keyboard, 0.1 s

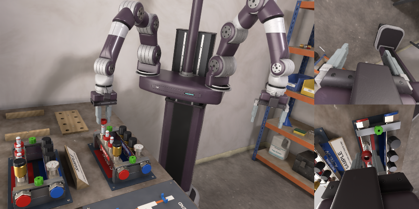R -181 443 905, 0 100 -1, 87 1 49, 29. L 482 373 880, 0 100 0, -94 0 35, 94. Base. Camera 600, 4 36 93, 100 -10 0

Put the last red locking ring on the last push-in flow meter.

R> f2 x5
